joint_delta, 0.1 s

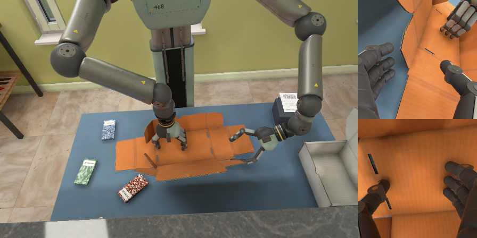R joints 78 23 -109 97 -67 -14 75, 456 -88 19, 0 2 -100, 6 100 2, 83, tips 0 -52 145, 23 48 146, 0 48 146, -23 49 146. L joints 59 45 -92 65 -37 49 144, 552 163 55, -2 -88 -47, -89 -20 42, 69, tips 0 45 145, 23 -42 146, 0 -42 146, -23 -43 147. Torso joints 804. Base. Camera 1023 -93 858, -64 5 -77, 15 99 -6

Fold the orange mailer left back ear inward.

R490497495485509501491497t500503500i500501500m500500501r500501500 L481487529539506446518501t500500500i500500500m500500500r500500500 T499 B500500500
